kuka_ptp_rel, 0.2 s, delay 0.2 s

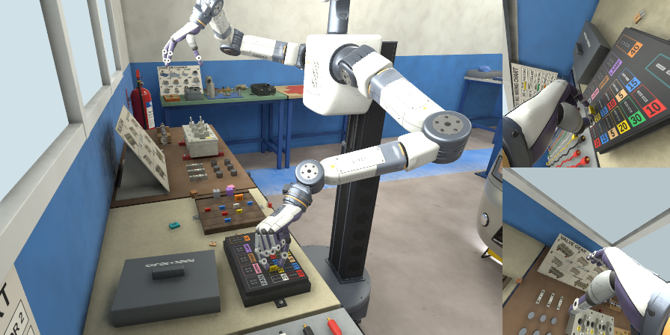R joints 100 24 -69 92 -115 99 -118, 596 -63 1261, 0 0 -100, 100 0 0, 96, tips 15 -12 123, 21 106 124, 4 106 125, -13 107 122, -28 104 102. L joints -33 64 10 108 11 -49 36, 418 571 862, 2 47 -88, -99 -11 -8, 9, tips 15 -32 123, 15 -66 125, 7 -45 63, -10 -43 56, -22 -42 51. Torso joints 763. Base. Camera 579 1133 1352, -17 -90 -39, -98 19 0

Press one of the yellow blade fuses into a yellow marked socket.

L: PTP_REL {A1 -7.91, A2 3.48, A3 8.42, A4 -5.03, A5 24.31, A6 6.10, A7 -11.88}
L: GRIP(11.4)
L: SET_index({index_x 0.0, index_y -1.1, index_z 0.1})
L: SET_middle({middle_x 0.0, middle_y 2.3, middle_z 2.1})
L: SET_ring({ring_x 0.1, ring_y 0.2, ring_z 1.5})
L: SET_little({little_x 0.0, little_y 0.1, little_z 1.6})
